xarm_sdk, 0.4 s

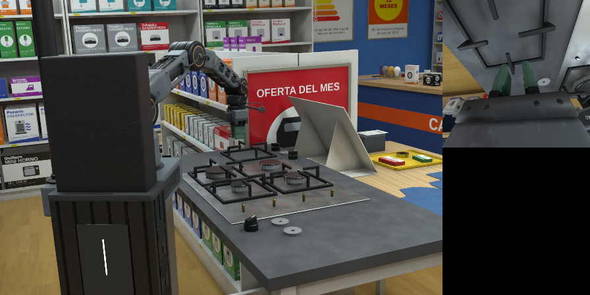R 609 -230 91, -1 0 -100, -88 -48 1, 25. Base. Camera -1248 -454 470, 96 15 -22, 14 -99 -5
arm.set_servo_cartesian([608.8, -230.1, 90.7, 179.3, 0.4, -61.1])
arm.set_gripper_position(223)
base.move(0.0, 0.0, 0.0)

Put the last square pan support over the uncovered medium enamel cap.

arm.set_servo_cartesian([623.5, -229.6, 90.6, 179.8, 0.0, -59.0])
